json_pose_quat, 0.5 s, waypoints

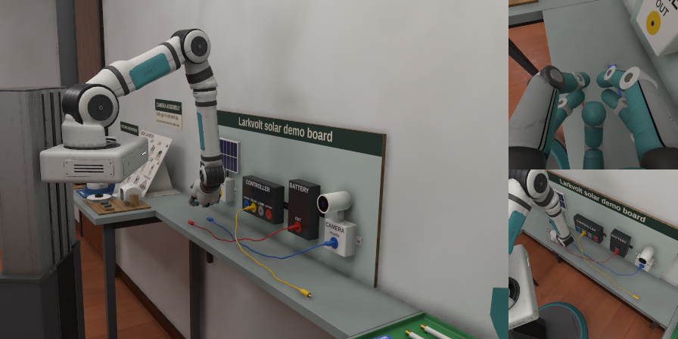R 302 464 102, -23 79 -57, 70 -27 -66, 23, tips 0 -20 146, 19 -6 147, 11 15 146, 13 -17 93, -18 -6 146. Base. Camera 492 -1299 567, 0 98 -19, 100 0 1
{"arm": {"position": [0.302, 0.464, 0.102], "rotation": [0.456, -0.794, -0.393, -0.082], "gripper": 0.023, "thumb": [0.000, -0.020, 0.146], "index": [0.019, -0.006, 0.147], "middle": [0.011, 0.015, 0.146], "ring": [0.013, -0.017, 0.093], "little": [-0.018, -0.006, 0.146]}, "base": [0.000, 0.000, 0.000]}

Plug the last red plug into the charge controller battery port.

{"arm": {"position": [0.280, 0.463, 0.034], "rotation": [0.453, -0.733, -0.508, -0.013], "gripper": 0.024, "index": [0.019, -0.007, 0.147], "little": [-0.017, -0.006, 0.145]}}
